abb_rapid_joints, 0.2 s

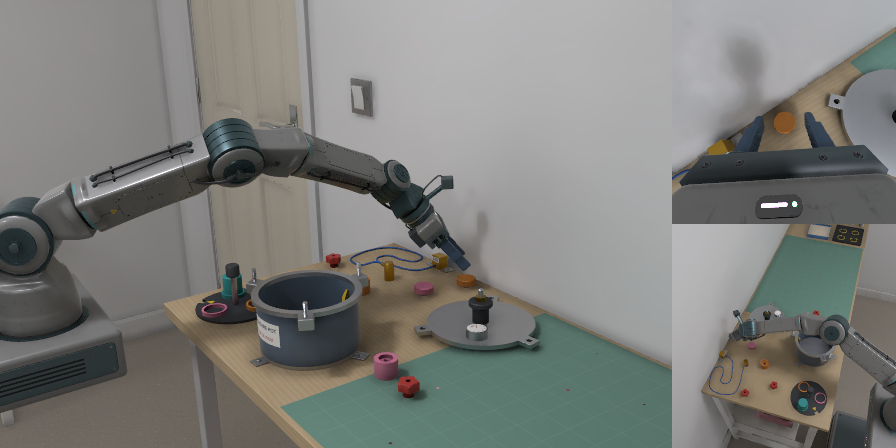R joints 24 68 34 54 108 -38 60, 858 -192 63, 56 -32 -77, -50 -86 0, 58. Torso joints 487. Camera -119 -1379 645, 48 82 -31, 86 -51 -5
MoveAbsJ [24.3,68.3,34.1,54.2,107.7,-38.0,60.1], vmax, fine, tool0;
g_MoveTo 58.1;
Set_torso [486.6];

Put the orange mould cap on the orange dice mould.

MoveAbsJ [23.8,70.4,34.0,51.8,107.5,-37.7,59.4], vmax, fine, tool0;
